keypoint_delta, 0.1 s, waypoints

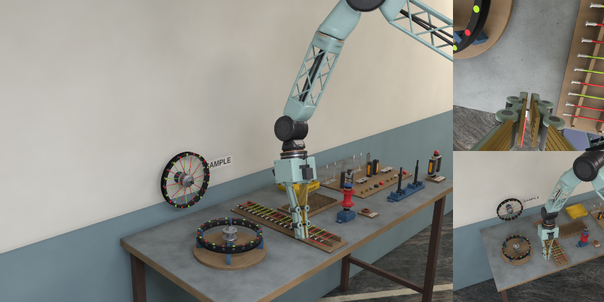R 241 664 1345, 9 94 -32, 76 15 64, 6. Base. Camera 733, 0 28 96, 100 0 0

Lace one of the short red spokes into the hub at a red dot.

R514506512461495501461494475 B500500500
